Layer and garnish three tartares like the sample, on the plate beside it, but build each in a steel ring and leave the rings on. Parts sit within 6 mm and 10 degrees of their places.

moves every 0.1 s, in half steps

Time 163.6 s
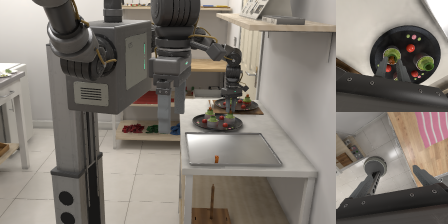C518 R505559412500600500475500403110e443481419 L587644699500600500414500449025e534546694

L490462467
L482476435
L473494406
L471502390
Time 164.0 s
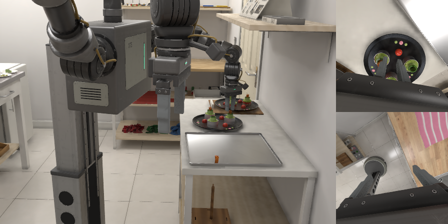C518 R504559412500600500475500403110e443481419 L584639686500600500414500449025e530544697

L468510383
L467510379e518498488
L466512381e527498481
L468510381e538498472
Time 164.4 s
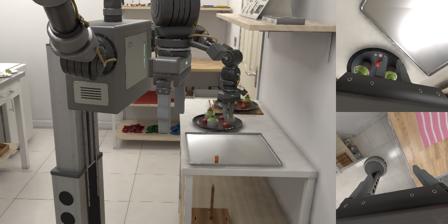C518 R505559412500600500474500403110e443481419 L577641663500600500414500449025e533544695

L466512381
L467510379
L466512381
L468512383
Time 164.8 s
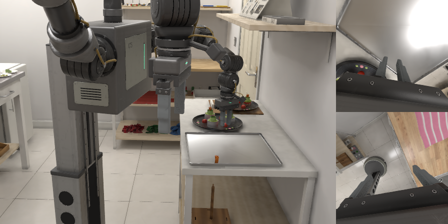C518 R505559412500600500475500403110e443481420 L571643640500600500414500449025e542545687

L468512381e565508429
L466510383
L468508383
L466510381
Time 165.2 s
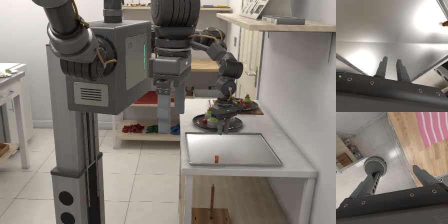C518 R505559412500600500475500403110e443482420 L565645617500600500414500449025e555547672

L466512381e560520392
L466512381e555518384
L468510383e547516381
L468510385e539516382
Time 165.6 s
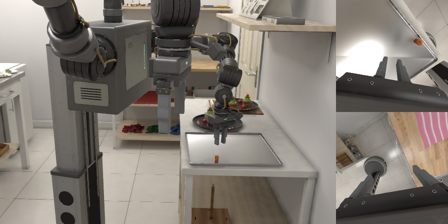C518 R505559412500600500475500403110e443481420 L559648597500600500414500449025e566551650

L471510394
L475508408
L482506433
L487504456
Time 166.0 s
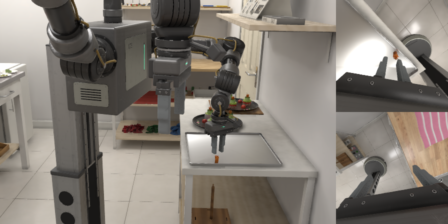C518 R505559412500600500475500403110e443482420 L554649577500600500414500449025e570554630

L493502477
hold
hold
hold
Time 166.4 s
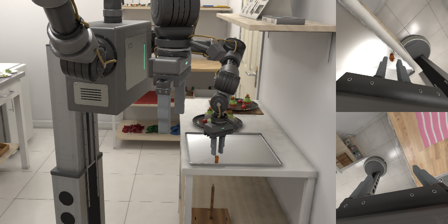C518 R505559412500600500475500403110e443482420 L553650575500600500414500449025e571555627

hold
L500512502
L500524502500500500497
L500530502
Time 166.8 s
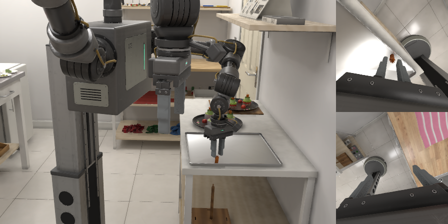C518 R505559412500600500475500403110e443482420 L554653575500600500414500449022e570557627

L500524500
L500514500500500500497
hold
hold
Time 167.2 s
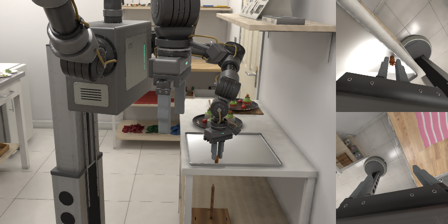C518 R505559412500600500475500403110e443482420 L554655575500600500414500449019e570559627

L500500500500500500497
hold
L500500500500500500497
hold
L500496502
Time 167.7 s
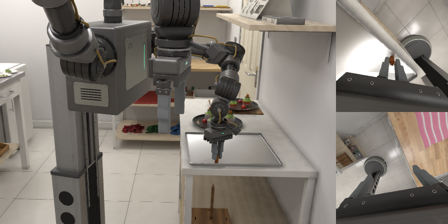C518 R505559412500600500475500403110e443482420 L554655575500600500414500449016e570559627

L500480502500500500496
L501464510500500500509
L504460535
L506468567e494466568
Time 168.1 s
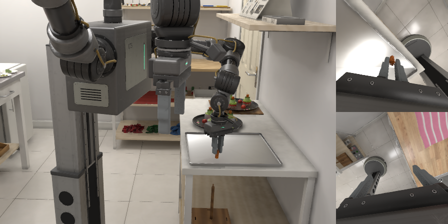C518 R505559412500600500475500403110e443482420 L554650578500600500414500449016e570555630

L506478595500500500500e484472597
L509484610e474478616
L510486616e463484624
L510488616e455480623
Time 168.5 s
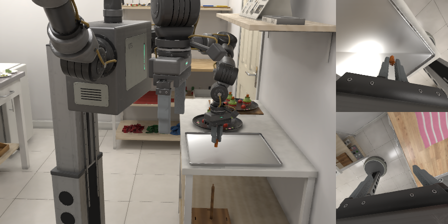C518 R505559412500600500475500403110e443482420 L556646600500600500414500449016e565551651

L510488614
L510490616
L510488614
L510490614
